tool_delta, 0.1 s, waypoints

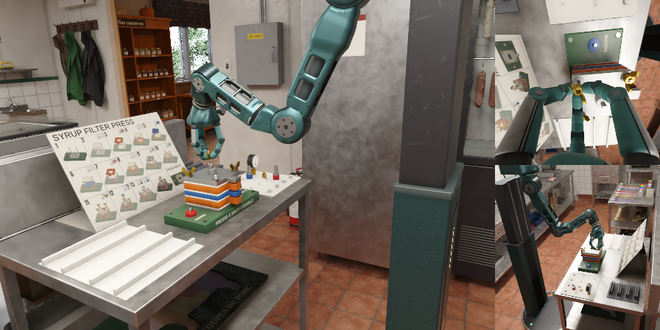R -136 282 1133, 2 100 2, 40 0 -92, 11, tips 0 -14 152, 14 8 152, -10 6 152. Base. Camera 435, -1 27 96, 100 4 0

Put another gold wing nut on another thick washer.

R500500508500498500489t500509496i489494494m508496496 B500500500
